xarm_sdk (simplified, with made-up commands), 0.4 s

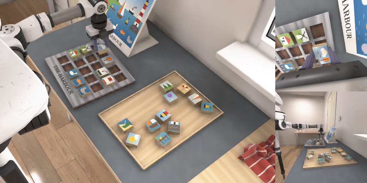R 732 285 71, 0 0 -100, 97 -25 0, 44. Base. Camera 100 -552 982, 47 44 -76, 71 -71 3
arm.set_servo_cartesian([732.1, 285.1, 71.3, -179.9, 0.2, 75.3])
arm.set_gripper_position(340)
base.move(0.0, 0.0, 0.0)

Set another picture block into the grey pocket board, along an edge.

arm.set_servo_cartesian([734.5, 287.7, 51.6, -180.1, 0.2, 76.3])
arm.set_gripper_position(263)
